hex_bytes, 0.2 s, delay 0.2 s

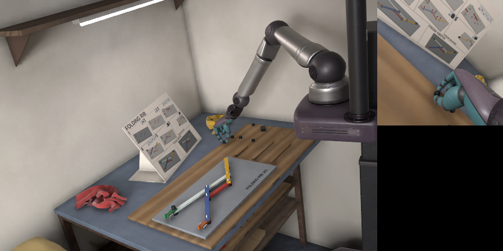R 11 868 1830, 0 100 0, -87 0 49, 3, tips 15 34 124, 16 60 125, 6 44 70, -10 40 62, -22 40 56. Base. Camera 1661, -7 38 92, 98 18 0

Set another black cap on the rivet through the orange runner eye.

9E67667337FC7FE747FF4800800800800800800800800800800800800800800800800800800
